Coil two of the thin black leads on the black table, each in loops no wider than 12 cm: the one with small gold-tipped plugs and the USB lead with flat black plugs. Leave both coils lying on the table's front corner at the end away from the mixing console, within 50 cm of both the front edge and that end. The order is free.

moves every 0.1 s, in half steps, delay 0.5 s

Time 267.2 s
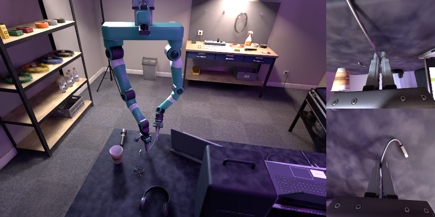C534 R481772500511599488448516584004e445671542 L497770531489571431599500485004e538677585

R500500500515642482500 L492500445497500499500
R502500499515642482500 L484500447496500500500
R500500500515642482500 L477500454
R500500500515642482500 L471500459
R500500500515642482500 L464500465498498501500
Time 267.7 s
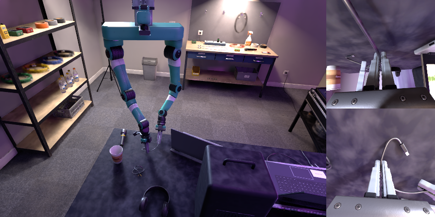C534 R481772500511599488546506589004e445671542 L501770519489569429599500486004e531678591

R500500500515642482500 L459500472
R500500500515642482500 L457500480496500500500
R500500500515642482500 L459500488
R500500500515642482500 L466500496
R500500500515642482500 L473500501498500501500
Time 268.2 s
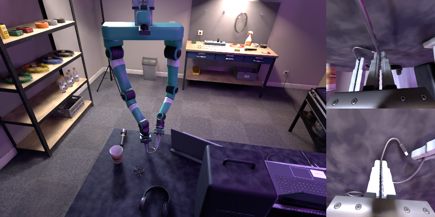C534 R481772500511599488599490507004e445671542 L498770509489568427599500486004e525679585

R500500500514642483500 L481500506498500501500
R500500500514642483500 L488500511497500502500
R500500500515644482500 L495502516
R500500500514636483500 L503502517
R499500498509598488500 L505502513498500501500
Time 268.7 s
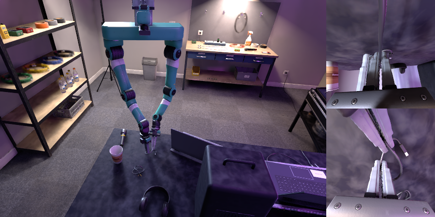C534 R481772500511599488547485413004e445671542 L489769505490566426599500486004e519679577

hold
R501498497
hold
R500498496500502500500
L502502503
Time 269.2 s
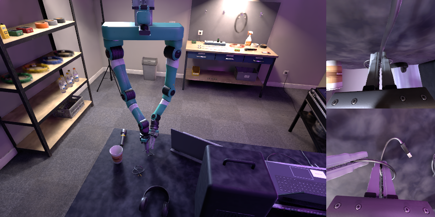C534 R481772500510599488451495413004e445671542 L487769507489565424599500486004e519679578

hold
hold
hold
hold
hold
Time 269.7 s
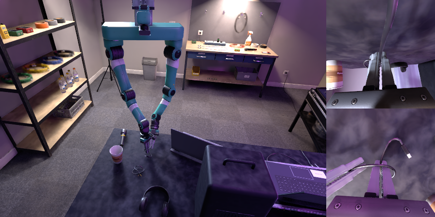C534 R481772500510599488439497421004e445671542 L488770508489564424599501486004e519679578

R500500500496456505500
R500500500491410509500
R500500500488376516500
R500500500486368517500 L498500501
R492502502489390513500 L491504500502500499500
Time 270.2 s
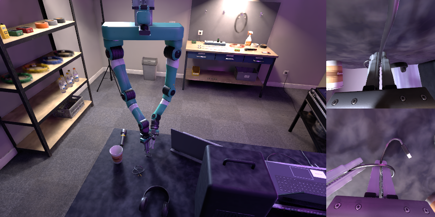C534 R481772500510599488439496421004e445671542 L488770508489564424599501486004e519679578

R483504503491418509510 L482510501506500499500
R474504503495440507509 L474514503510500497500
R471504505494452506512 L472514504512500498500
R469500506492466502500 L480510502
R466494505492482498500 L489506501
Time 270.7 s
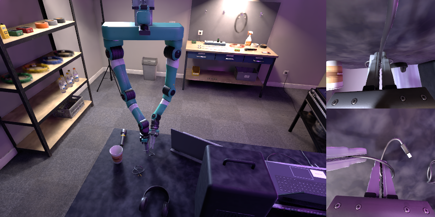C534 R481772500510599488492489401004e445671542 L488770508489564424599501486004e519679578

R462476505485494490500
R460458506480498484500
R461442508474500478500
R467436507472494479500
R479450503469462494500 L500500500
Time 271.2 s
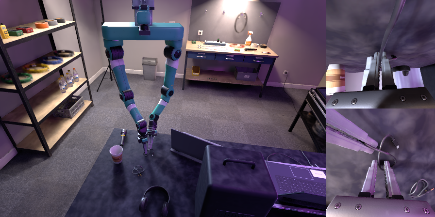C534 R476772500511599487540484410016e438674547 L483772508490569428599500486004e515679575

R489472501468424513500
R497490499466398530500
R500498500466386537508
R500500500467382539500
R500500500467380539500
